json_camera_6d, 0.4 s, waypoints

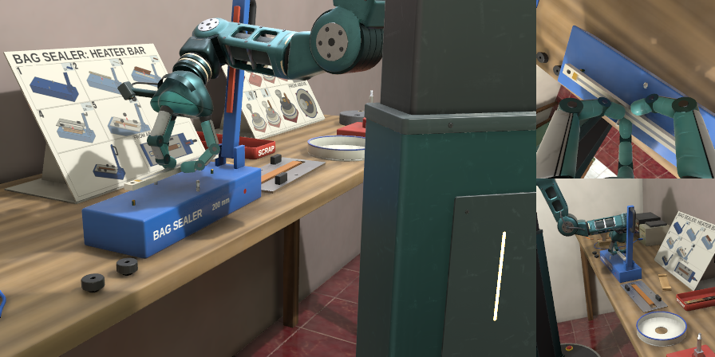R -152 -10 969, -13 99 -1, 44 7 90, 14, tips 0 -10 131, 15 9 135, -16 9 136. Base. Camera 326, 0 -97 -26
{"arm": {"position": [-0.152, -0.010, 0.969], "rotation": [-0.889, -0.112, 0.445, 0.440, 0.066, 0.896], "gripper": 0.014, "thumb": [0.000, -0.010, 0.131], "index": [0.015, 0.009, 0.135], "middle": [-0.016, 0.009, 0.136]}, "base": [0.000, 0.000, 0.000]}

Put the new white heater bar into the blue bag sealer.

{"arm": {"position": [-0.152, 0.004, 0.971], "rotation": [-0.889, -0.109, 0.446, 0.440, 0.074, 0.895], "gripper": 0.000, "thumb": [0.000, -0.010, 0.131], "index": [0.003, 0.002, 0.126], "middle": [-0.003, 0.002, 0.127]}, "base": [0.000, 0.000, 0.000]}
